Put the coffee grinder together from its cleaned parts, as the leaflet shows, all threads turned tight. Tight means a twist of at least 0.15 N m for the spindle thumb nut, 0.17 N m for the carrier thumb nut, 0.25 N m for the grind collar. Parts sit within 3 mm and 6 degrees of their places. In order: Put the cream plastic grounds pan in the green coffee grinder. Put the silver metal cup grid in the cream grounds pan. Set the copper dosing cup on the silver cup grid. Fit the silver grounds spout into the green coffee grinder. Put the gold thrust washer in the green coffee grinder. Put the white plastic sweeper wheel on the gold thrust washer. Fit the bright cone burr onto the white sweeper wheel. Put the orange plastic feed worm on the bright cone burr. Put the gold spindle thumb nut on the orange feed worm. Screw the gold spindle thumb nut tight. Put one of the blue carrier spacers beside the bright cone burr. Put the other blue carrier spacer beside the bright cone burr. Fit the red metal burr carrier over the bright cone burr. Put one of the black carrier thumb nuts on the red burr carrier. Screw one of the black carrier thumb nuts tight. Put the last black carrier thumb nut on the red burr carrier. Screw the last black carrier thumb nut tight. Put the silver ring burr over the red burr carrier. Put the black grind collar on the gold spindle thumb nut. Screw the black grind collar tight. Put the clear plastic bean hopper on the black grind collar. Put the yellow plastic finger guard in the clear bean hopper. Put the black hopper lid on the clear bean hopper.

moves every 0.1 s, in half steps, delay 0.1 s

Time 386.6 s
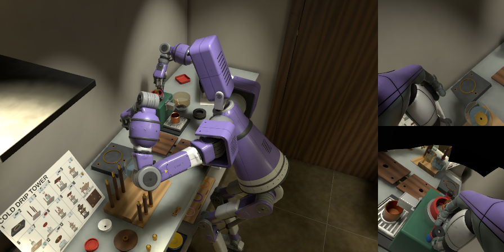C540 R463779679500600500459500409017t514529625i524563626m506560626r490540566e533736668 L444736529500600500585500448043t515482624i524425626m506424625r490460566e464743465

R502504504500510498500t502522493i499491497m499492496r500500498
R502504504500522498500t504533487i498486495m499487493r500500497
R502504502500530500500t505533485i497484493m499485492
R502504500502532500500i497483494m499484492r500500497
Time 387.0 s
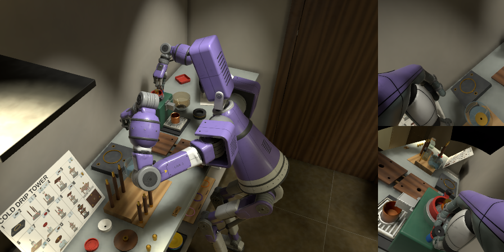C540 R463779679500600500450500413012t513533624i524561625m506559625r490540564e537737670 L444736529500600500585500448043t515482624i524425626m506424625r490460566e464743465

R502504500502532500500t507531486r500500497e542494517
R502502502500532500500i497484494
R502504500500532500500m500486493r500500497
R502504500500532500500t508529488i496486495m501488494
